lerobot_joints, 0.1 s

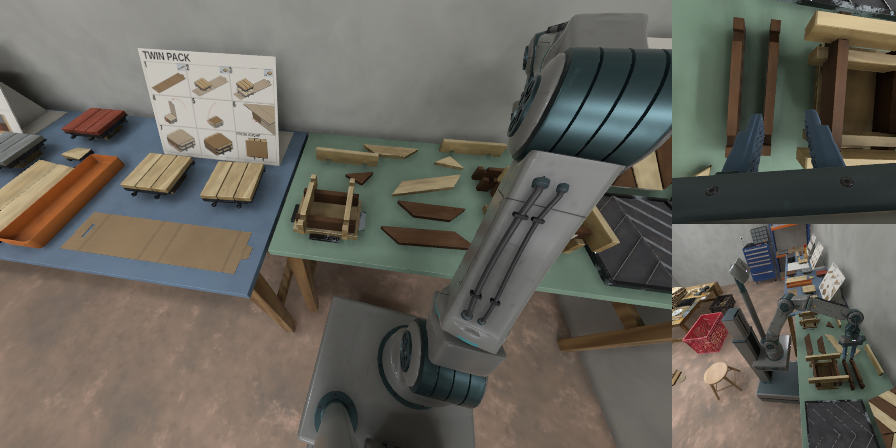R joints -1 24 -17 81 -18 74 -117, 570 -191 950, -6 -41 -91, -95 -26 18, 36. Torso joints 321. Base. Camera -7 168 1320, 54 14 -83, 25 -97 0
{"j1.pos": -1.2, "j2.pos": 23.8, "j3.pos": -17.0, "j4.pos": 81.5, "j5.pos": -18.1, "j6.pos": 73.6, "j7.pos": -117.0, "grip.pos": 32, "t1.pos": 320.6, "forward.pos": 0.0, "left.pos": 0.0, "turn_left.pos": 0.0}

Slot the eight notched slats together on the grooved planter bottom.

{"j1.pos": 2.9, "j2.pos": 30.6, "j3.pos": -17.9, "j4.pos": 75.4, "j5.pos": -15.7, "j6.pos": 74.7, "j7.pos": -116.1, "grip.pos": 32, "t1.pos": 320.5, "forward.pos": 0.0, "left.pos": 0.0, "turn_left.pos": 0.0}
